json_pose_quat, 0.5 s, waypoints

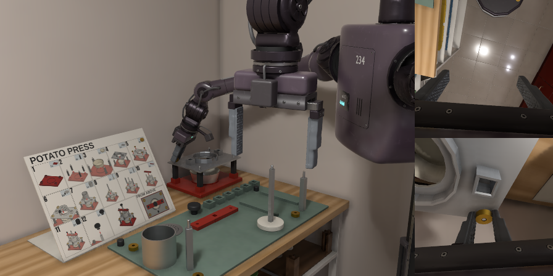R 503 -676 121, 38 -21 -90, 48 88 -1, 25. L 376 277 423, 0 0 -100, -78 62 0, 110. Base. Camera 531 887 615, -9 -96 -26, -100 10 -1
{"right": {"position": [0.503, -0.676, 0.121], "rotation": [0.214, 0.239, 0.945, -0.057], "gripper": 0.025}, "left": {"position": [0.376, 0.277, 0.423], "rotation": [0.001, -0.435, 0.901, 0.000], "gripper": 0.110}, "base": [0.000, 0.000, 0.000]}

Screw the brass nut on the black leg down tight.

{"right": {"position": [0.506, -0.674, 0.119], "rotation": [0.176, 0.588, 0.778, -0.135], "gripper": 0.019}, "left": {"position": [0.377, 0.277, 0.423], "rotation": [0.000, -0.434, 0.901, 0.000]}, "base": [0.000, 0.000, -0.001]}
